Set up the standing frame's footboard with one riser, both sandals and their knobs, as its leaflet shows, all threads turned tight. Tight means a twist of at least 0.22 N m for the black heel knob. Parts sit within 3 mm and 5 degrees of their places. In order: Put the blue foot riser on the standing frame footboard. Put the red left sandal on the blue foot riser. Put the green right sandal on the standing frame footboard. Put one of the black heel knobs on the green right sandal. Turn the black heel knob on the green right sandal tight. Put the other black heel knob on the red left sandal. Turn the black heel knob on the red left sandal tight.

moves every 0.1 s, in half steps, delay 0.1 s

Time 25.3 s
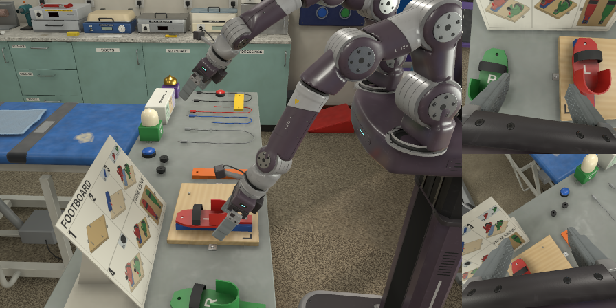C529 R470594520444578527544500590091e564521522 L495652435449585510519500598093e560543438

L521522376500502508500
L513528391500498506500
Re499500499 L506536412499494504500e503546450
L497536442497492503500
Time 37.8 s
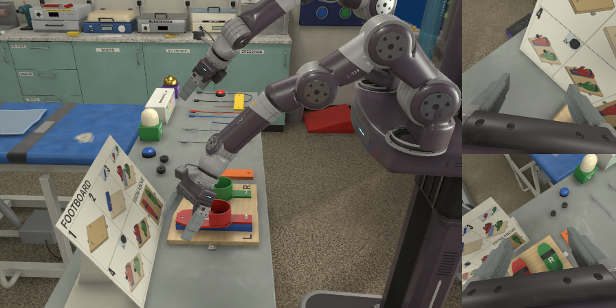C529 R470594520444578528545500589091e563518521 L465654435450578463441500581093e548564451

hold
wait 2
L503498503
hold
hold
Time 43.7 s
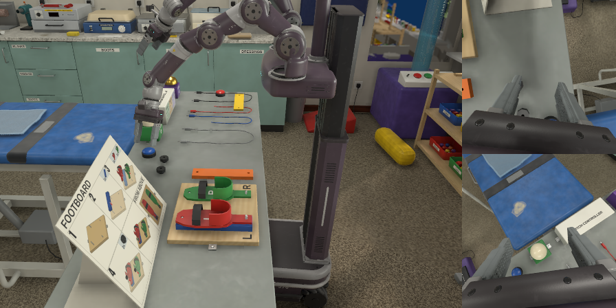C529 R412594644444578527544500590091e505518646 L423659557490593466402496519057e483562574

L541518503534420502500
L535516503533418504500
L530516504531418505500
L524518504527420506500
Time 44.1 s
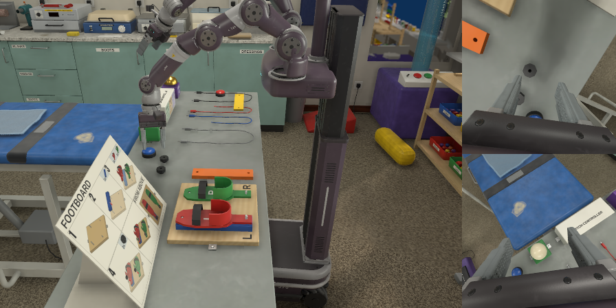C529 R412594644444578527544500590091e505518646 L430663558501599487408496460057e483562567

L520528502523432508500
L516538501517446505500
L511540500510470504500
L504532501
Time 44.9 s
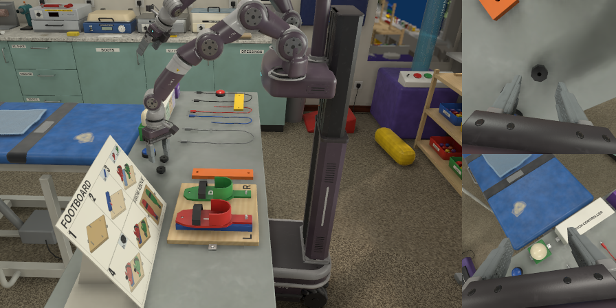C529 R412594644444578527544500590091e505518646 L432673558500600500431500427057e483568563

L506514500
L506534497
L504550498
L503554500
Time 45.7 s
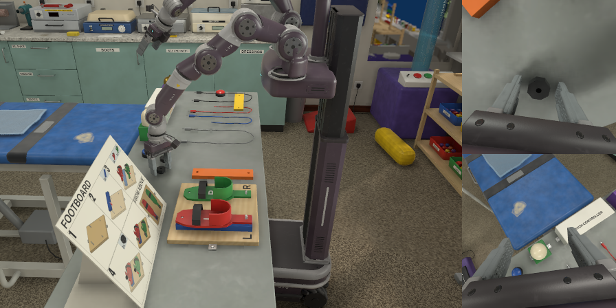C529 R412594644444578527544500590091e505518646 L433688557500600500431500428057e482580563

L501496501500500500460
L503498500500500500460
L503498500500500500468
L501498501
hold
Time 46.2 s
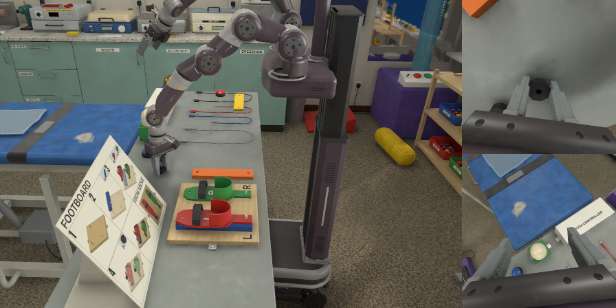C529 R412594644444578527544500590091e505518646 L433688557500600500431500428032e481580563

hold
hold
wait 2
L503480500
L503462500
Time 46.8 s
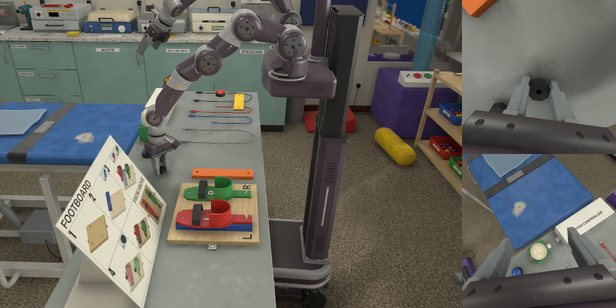C529 R412594644444578527544500590091e505518646 L433688558500600500431500428032e481580563

L510444496500492500500
L522436488500478500500
L548442476500456497500
L571456466500436497500
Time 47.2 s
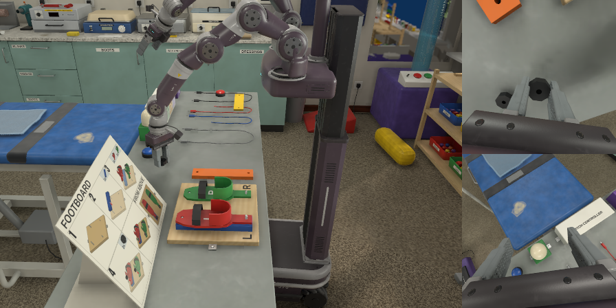C529 R412594644444578527544500590091e505518646 L437675555500600500443500418032e484566561

L583468460500424497500
L581472459501418499500
L578472459501416499500
L578472459499416499500
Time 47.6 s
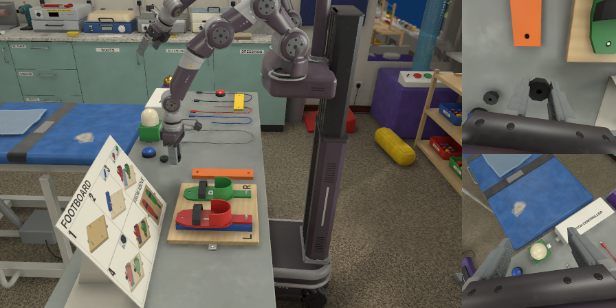C529 R412594644444578528544500590091e505518646 L453669546500600501496501400032e492555555

L578474459499416499500e546466478
L577476460500416497500
L577478460500416497500
L577482460500416497500
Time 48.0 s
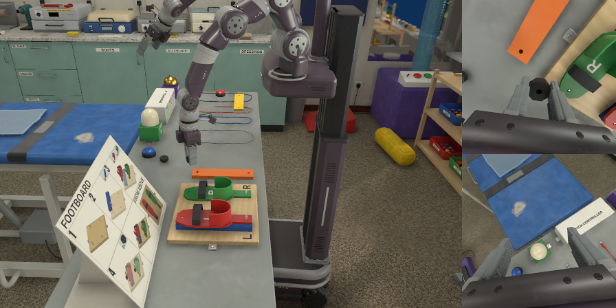C529 R412594644444578527544500590091e505518646 L467665539500600501547501412032e500549551

Re499504499 L577486460499416499500e529468470
L580488460499416499500
L577490460499416499500
L577494460499416499500
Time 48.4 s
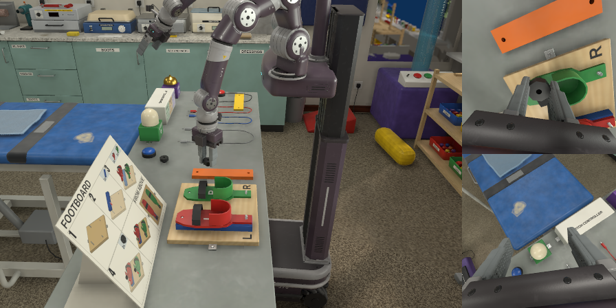C529 R412594644444578527544500590091e505518646 L482662530499600501588501453032e507542545

L578496461500418497500
L578498461500416497500
L577498463499416499500
L576500464499416499500
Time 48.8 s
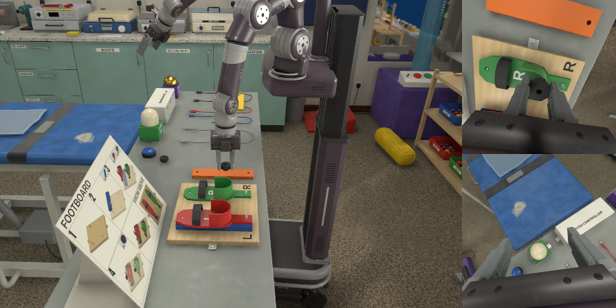C529 R412594644444578527544500590091e505518646 L500662521499600501598501518032e517539537

L573504464499420499500
Re500502500 L567510465499426499500e529504458
L555526472499448499500
L541540481499470499500
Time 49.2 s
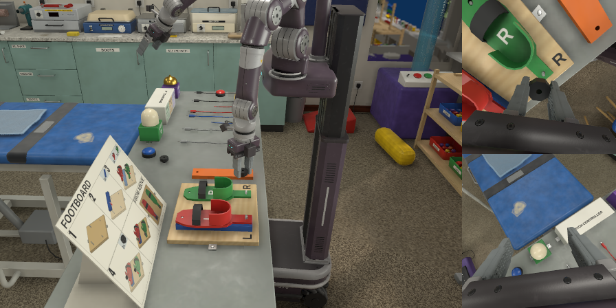C529 R412593644444578527544500590091e505519646 L513665514499600501578500562032e524540530

L522540491499486499500
L510532498
L503518500
hold
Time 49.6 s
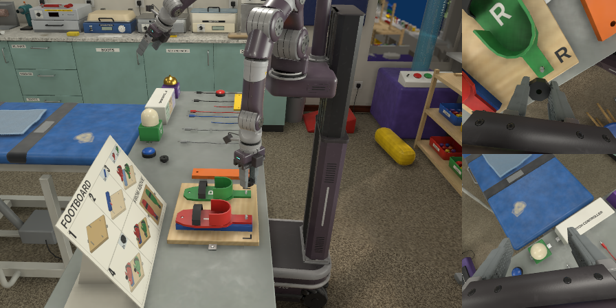C529 R412594644444578527544500590091e505519646 L515672512500600501574500567032e524546527

hold
hold
L502500504
L500502506
L499506507
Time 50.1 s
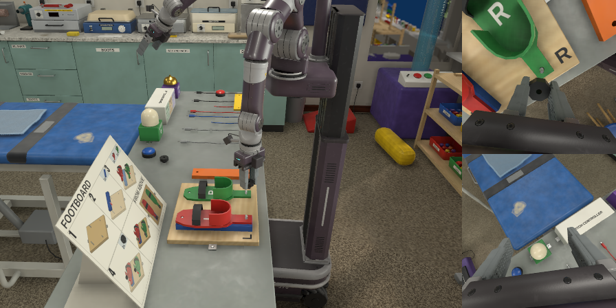C529 R412594644444578528544500590091e505519646 L515672513500600500574500567032e524547526

L497506509
L497508509497500500500
L497508509
L497506509
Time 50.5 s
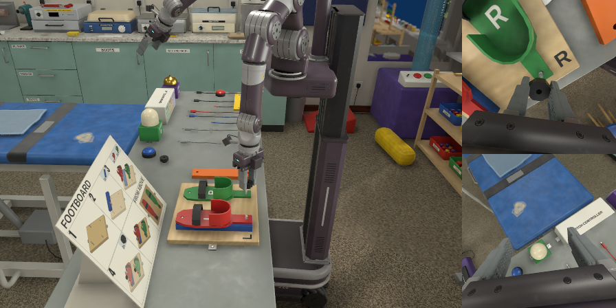C529 R412594644444578528544500590091e505519646 L514674514500600499574501567032e522549527

L497506509
L497506509
L497508509
L500508506
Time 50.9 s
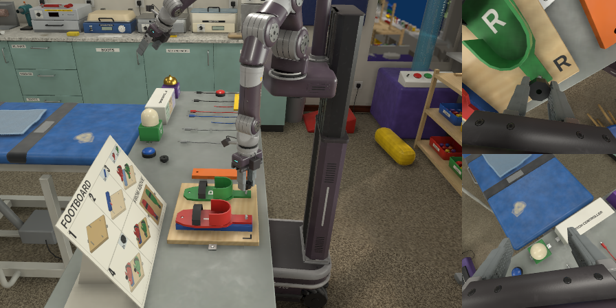C529 R412594644444578528544500590091e505519646 L513676515500600499574501567032e521550527

L503508503
L501508501
L501510501
L501510501
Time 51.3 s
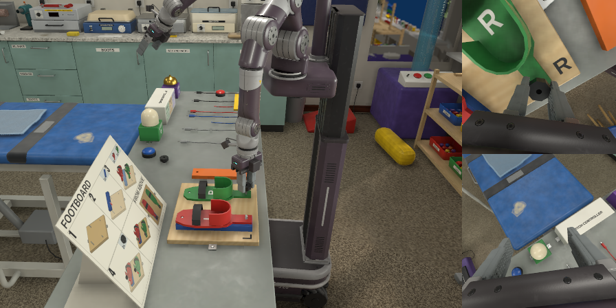C529 R412594644444578528544500590091e505519646 L513679515500600499574501567032e520552527

L503510500
L503508500
L501504501
hold
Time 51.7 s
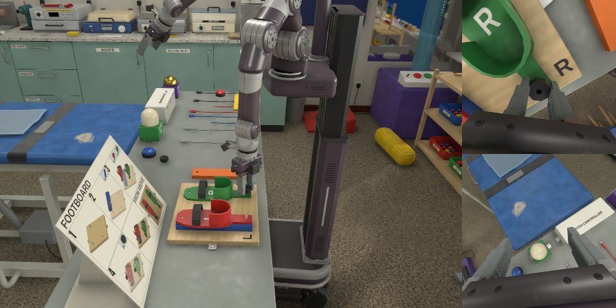C529 R412594644444578527544500590091e505519646 L513680515500600500574500567032e520554526

hold
hold
L503502500497532500500e496502496
L503502500499566499500
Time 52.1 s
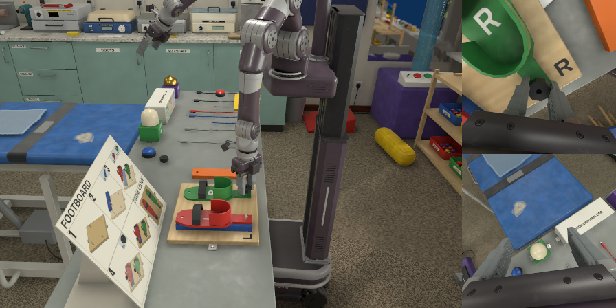C529 R412594644444578527544500590091e505519646 L513680515500600499579500561032e520554525

L503502500499594499500
L503502500500608500500
L503502500499616499500
L501502499499620499500
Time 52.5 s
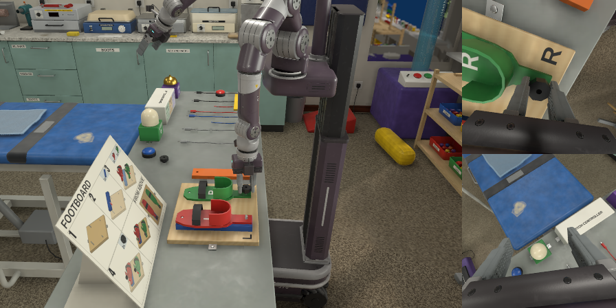C529 R412594644444578528544500590091e505518646 L513680516500600499600500493032e519554524

L501502499499620499500
L501502499499620499500
L501502499499620499500
L501502499499620499500
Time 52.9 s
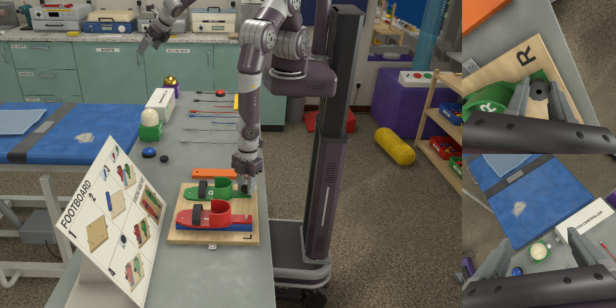C529 R412594644444578527544500590091e505518646 L513680516499600499560500420032e519554524

L501502499499618499500
L501502499499618499500
L501502499499620499500
L501502499497620497500
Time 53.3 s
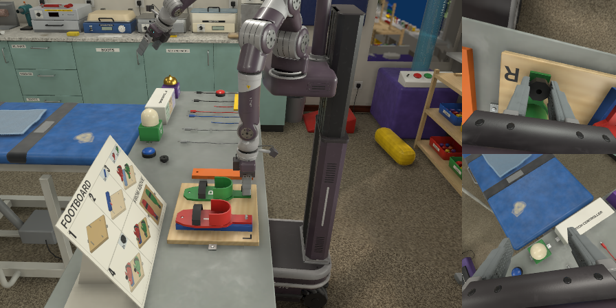C529 R412594644444578527544500590091e505518646 L513680516499600500481500402032e519554523

L501502499497620497500
L500502500497620497500
L500502500497620497500
L500502500499618499500
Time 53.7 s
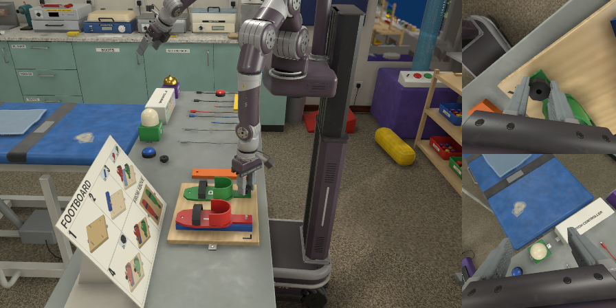C529 R412593644444578528544500590091e505518646 L513680516500600500414500450032e518554523

L500502500499614499500
L500502500497604500500
L501502499497578500500
L501502499497544500511
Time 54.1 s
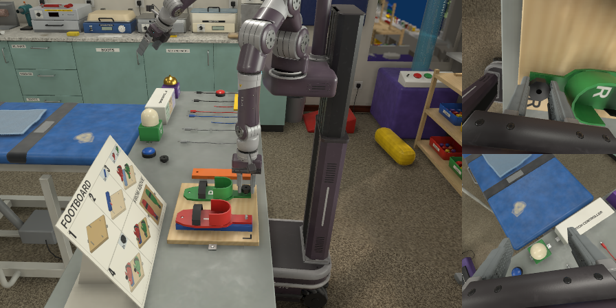C529 R412594644444578528544500590091e505518646 L513680516500600500402500518032e518554523

L501502499497492500500
L500500500497444500500
L501496501499406501500
L501496501499386501500
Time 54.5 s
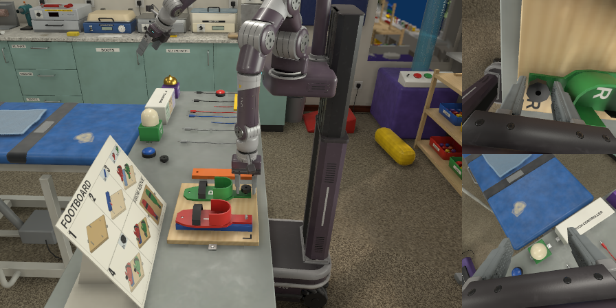C529 R412594644444578528544500590091e505518646 L513681515500600499401500487043e519554524

L504496501500380500500
L501496501500378500500
L501498501500378503500
L501498501500378503500
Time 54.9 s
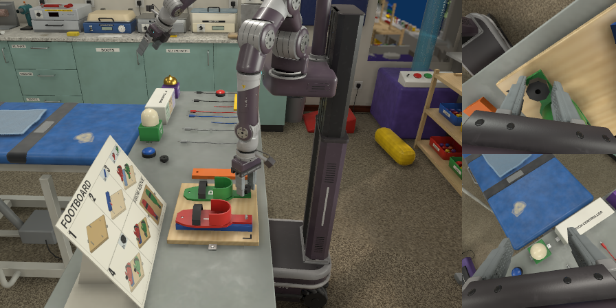C529 R412594644444578528544500590091e505518646 L513680515500600499447499415043e518554524

L503496503499380501500
L503498503500380500500
L503498503500378500500
L501498501500378503500
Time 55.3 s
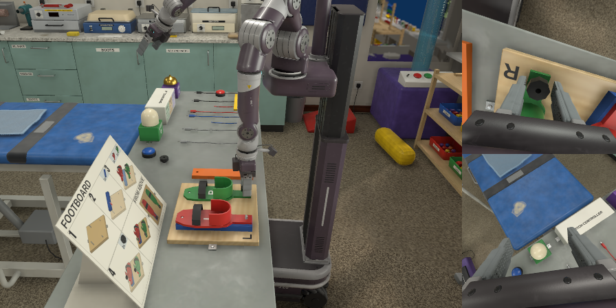C529 R412594644444578527544500590091e505518646 L513680515500600499531499405043e518554524

L501498501500378503500
L503498503499380501500
L503498503500380500500
L501498501500378503500e498500496
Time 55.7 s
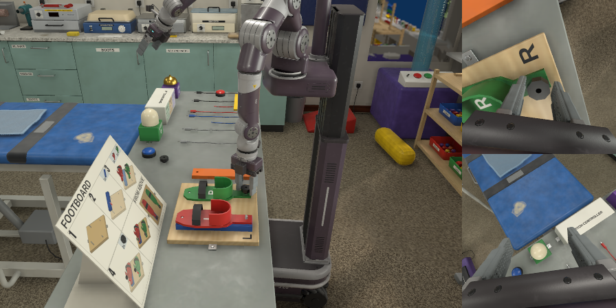C529 R412594644444578528544500590091e505518646 L513680515500600499593499463043e519554525

L501498501500378503500e498500496
L503500503500378500500e500502500
L501498501500380500500
L502498504499380501500
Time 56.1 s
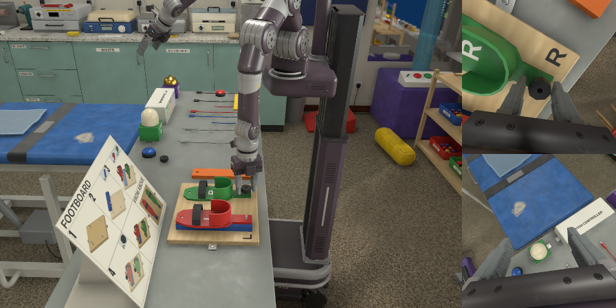C529 R412594644444578528544500590091e505519646 L513680515500600500588500548043e520554525

L501498501499384501500e502500504
L501498501500394500500e499502504
L501498501500422500500e499500504
L501498501499452499500e496500502
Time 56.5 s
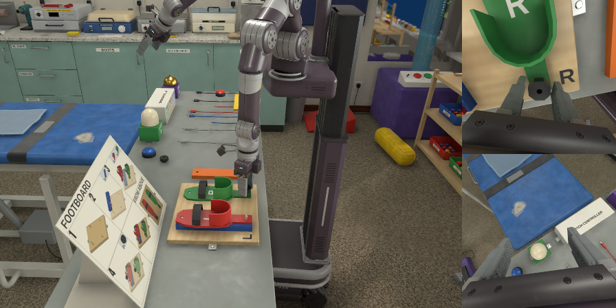C529 R412593644444578528544500590091e505519646 L513680515499600499533501595043e520554525

L503498503499478499500
L501498501
hold
hold
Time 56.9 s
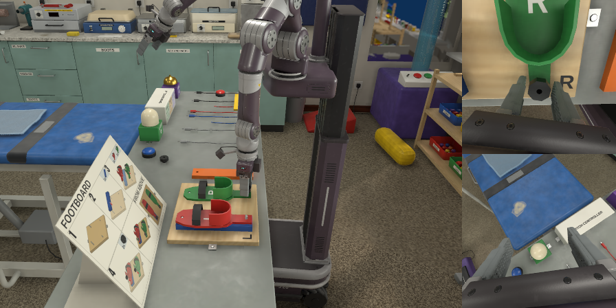C529 R412594644444578528544500590091e505519646 L513680515500600499523501597043e520554526

hold
L503498503500532500484
L503498503500568500500
L501498501500596500500
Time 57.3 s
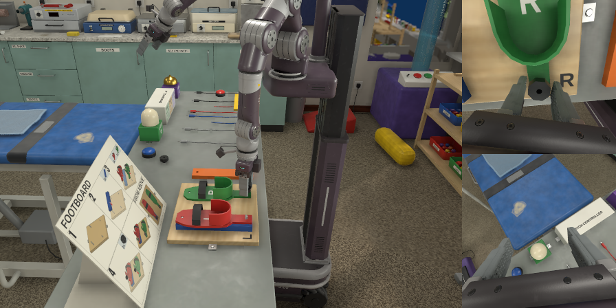C529 R412594644444578528544500590091e505519646 L513680515500600499544501590034e519554525

L503498500499612499500
L503498500499620499500
L501498499500620500500
L501498499501620499500
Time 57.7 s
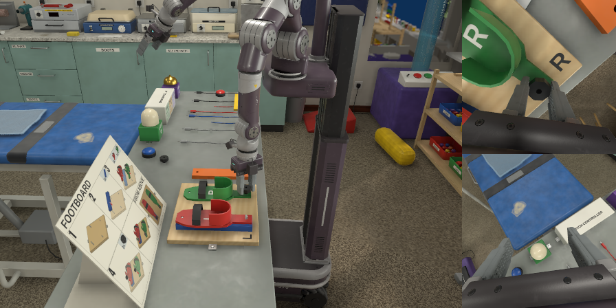C529 R412594644444578527544500590091e505519646 L513680515499600499596501528034e519554524

L501498499500620497500
L501498499499620499500
L501498499499620499500
L501498499499620499500
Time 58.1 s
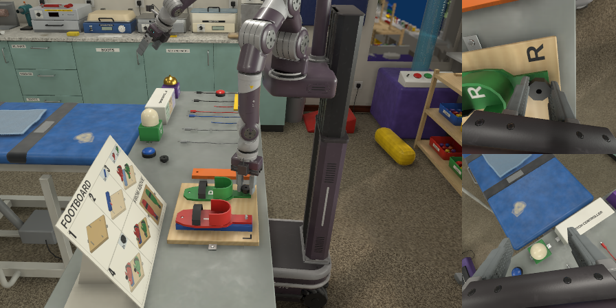C529 R412594644444578527544500590091e505519646 L513680516499600500583500444034e519554524

L501498499499620499500
L501498499497620497500
L501498499497622497500
L501498499499622499500
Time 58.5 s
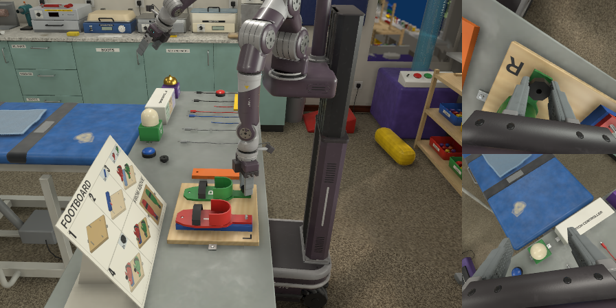C529 R412594644444578528544500590091e505519646 L513680516500600500511500401034e518554524

L501498499499620499500
L501498499499620499500
L501498499499620499500
L500498497499620499500
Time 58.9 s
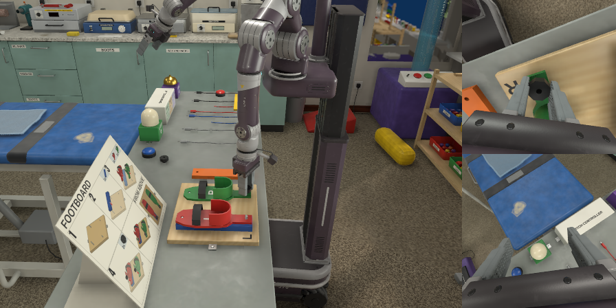C529 R412594644444578527544500590091e505519646 L513680516500600499431500428033e518554524

L500498497499620499500
L500498497499614499500
L500498497499604499500
L500498497499578499500
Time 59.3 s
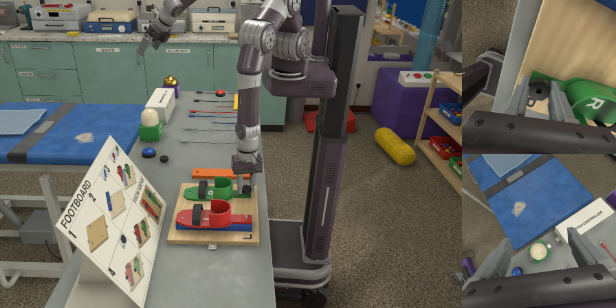C529 R412594644444578527544500590091e505519646 L513680516500600499400500501033e518554524

L500498497500542500510
L501498499499488501500
L503498503499442501500
L503498503499406501500
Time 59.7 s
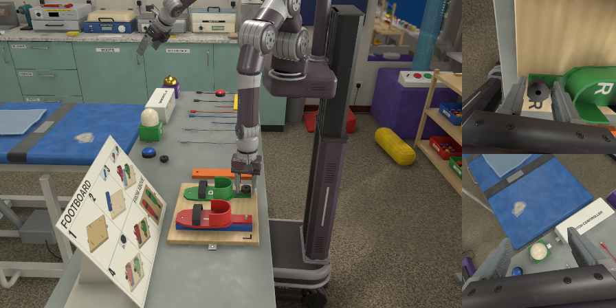C529 R412594644444578528544500590091e505519646 L513681515500600499400500501043e519554524

L503498503500386500500
L503498503500378500500
L501498501499378501500
L501498501500378503500
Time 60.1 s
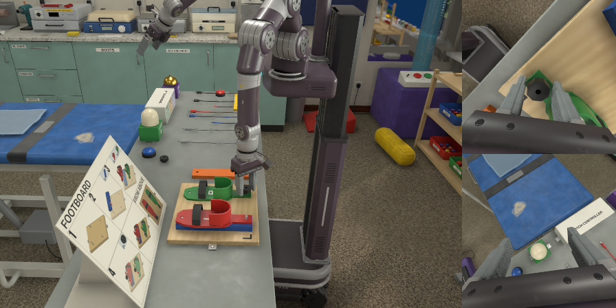C529 R412594644444578528544500590091e505519646 L513681515500600499433499426043e518554524

L503498503500378503500
L504498504501378501500
L503498503500378500500
L503498503500378500500
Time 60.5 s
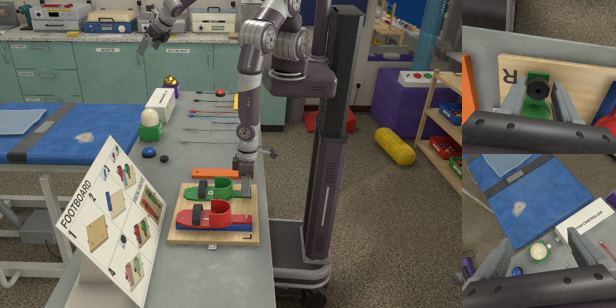C529 R412594644444578528544500590091e505519646 L513680515500600499515499401043e519554524

L501498501499380501500
L501498501500380503500
L503498503500378503500
L503498503499378501500
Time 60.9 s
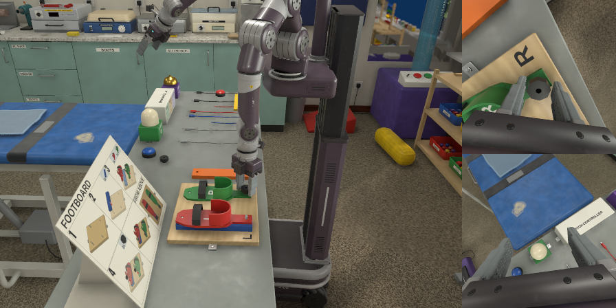C529 R412594644444578528544500590091e505519646 L513680515500600499586500448043e519554524

L501498501500378500500
L500498503500378503500
L503498503500378503500e497500494
L501498501499380501500e498500496
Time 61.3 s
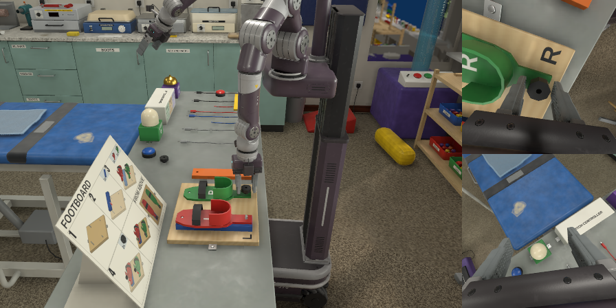C529 R412594644444578528544500590091e505519646 L513680515500600499594501534043e519554525

L501498501500380500500
L501500501500384500500
L503498503499394501500e502502504
L501498501499422501500e500500503
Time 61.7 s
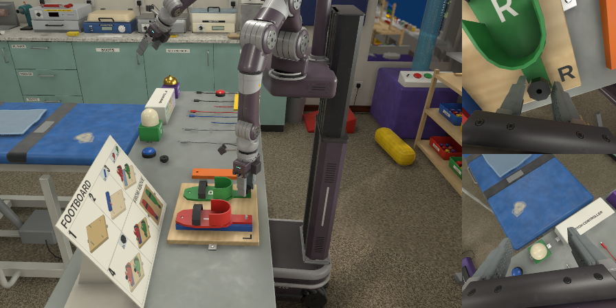C529 R412594644444578528544500590091e505519646 L513681515500600499539501592043e520554525

L501498501499452499500e497500503
L501498501499478499500
hold
hold
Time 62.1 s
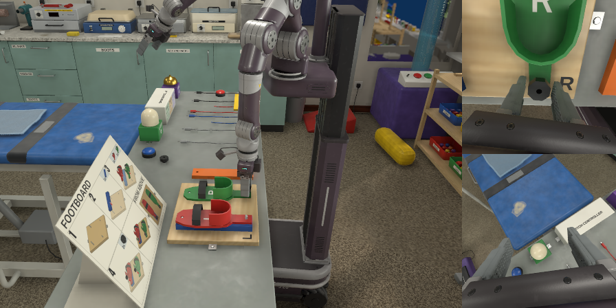C529 R412594644444578528544500590091e505519646 L513681515500600499517501599043e520554526

hold
hold
L501498501500532500484e496500496
L501498501499568499500
L501498501499596499500
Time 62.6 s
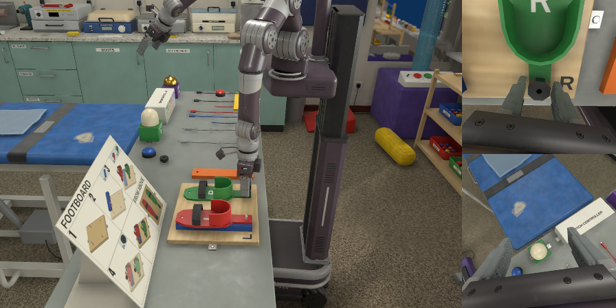C529 R412593644444578528544500590091e505518646 L513681515500600499532501595034e520554526

L501498501501612499500
L501498501501620499500
L501498501501622499500
L501498501500620500500
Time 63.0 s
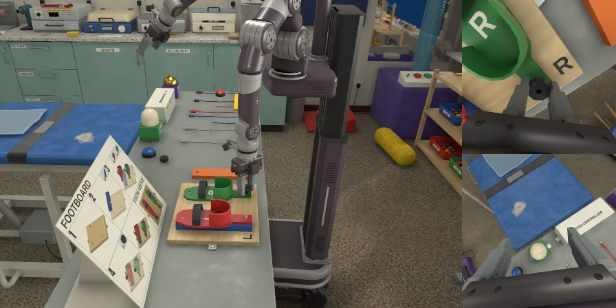C529 R412594644444578528544500590091e505519646 L513681515500600499590501543034e519554524

L503498500499620499500
L503498500499620499500
L503498500500620497500
L503498500500620497500
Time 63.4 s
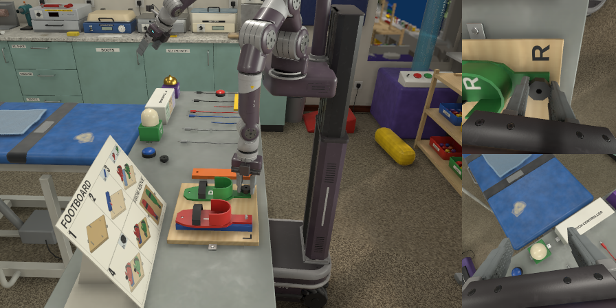C529 R412594644444578527544500590091e505519646 L513681515499600499591500459034e519554524

L503498500499620499500
L503498500499620499500
L503498500499620499500
L503498500499620499500
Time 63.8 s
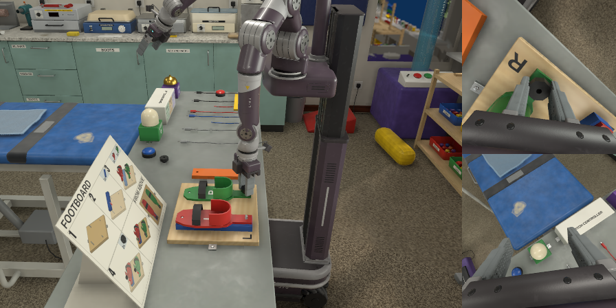C529 R412594644444578528544500590091e505518646 L513681516499600500527500404034e519554524

L501498499499620499500
L501498499497620497500
L501498499499620499500
L501498499499620499500
